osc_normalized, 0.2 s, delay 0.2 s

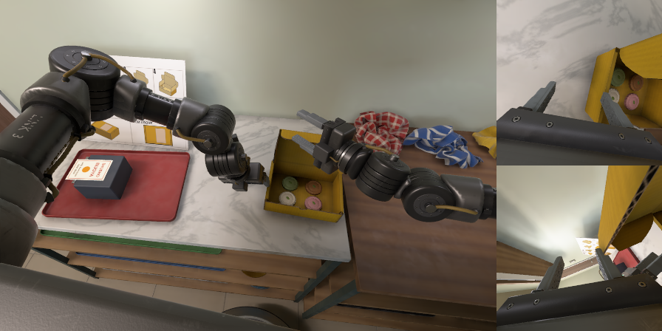R 560 -29 264, 64 76 -12, -19 0 -98, 60. L 511 80 66, 36 -22 -91, 0 -97 23, 85. Base. Head 11 53. Camera 120 14 671, 59 11 -80, 19 -98 0

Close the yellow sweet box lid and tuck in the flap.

[0.024, 0.008, -0.022, -0.033, 0.219, -0.072, -0.09, 0.000, 0.000, 0.000, 0.000, 0.000, 0.000, -0.54, 0.000, 0.000, 0.000, 0.000, 0.000]
